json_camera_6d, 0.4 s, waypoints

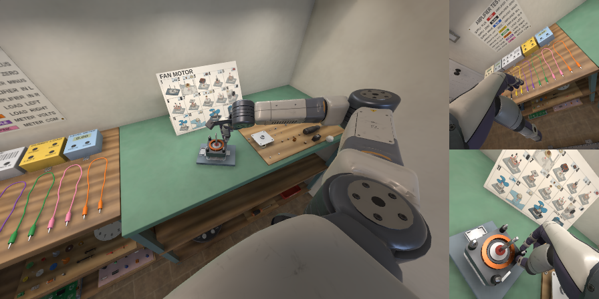R 2 -50 665, -2 65 76, -35 -71 61, 2, tips 15 35 124, 16 59 125, 6 45 63, -10 43 56, -22 41 51. L -518 191 131, 0 69 73, 59 59 -55, 96, tips 15 12 123, 21 -106 124, 4 -106 125, -13 -107 122, -28 -104 102. Base. Camera 530, 0 -69 -73
{"right": {"position": [0.002, -0.050, 0.665], "rotation": [-0.936, 0.253, -0.245, -0.351, -0.713, 0.607], "gripper": 0.002, "thumb": [0.015, 0.035, 0.124], "index": [0.016, 0.059, 0.125], "middle": [0.006, 0.045, 0.063], "ring": [-0.010, 0.043, 0.056], "little": [-0.022, 0.041, 0.051]}, "left": {"position": [-0.518, 0.191, 0.131], "rotation": [0.807, -0.430, 0.404, 0.590, 0.587, -0.554], "gripper": 0.096, "thumb": [0.015, 0.012, 0.123], "index": [0.021, -0.106, 0.124], "middle": [0.004, -0.106, 0.125], "ring": [-0.013, -0.107, 0.122], "little": [-0.028, -0.104, 0.102]}, "base": [0.000, 0.000, 0.000]}

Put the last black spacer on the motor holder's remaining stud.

{"right": {"position": [0.002, -0.049, 0.666], "rotation": [-0.936, 0.253, -0.245, -0.351, -0.713, 0.607], "gripper": 0.007, "thumb": [0.015, 0.031, 0.124], "index": [0.016, 0.062, 0.125], "middle": [0.006, 0.044, 0.066], "ring": [-0.010, 0.042, 0.058], "little": [-0.022, 0.040, 0.054]}, "left": {"position": [-0.518, 0.191, 0.131], "rotation": [0.807, -0.430, 0.405, 0.590, 0.587, -0.554], "gripper": 0.096, "thumb": [0.015, 0.012, 0.123], "index": [0.021, -0.106, 0.124], "middle": [0.004, -0.106, 0.125], "ring": [-0.013, -0.107, 0.122], "little": [-0.028, -0.104, 0.102]}, "base": [0.000, 0.000, 0.000]}
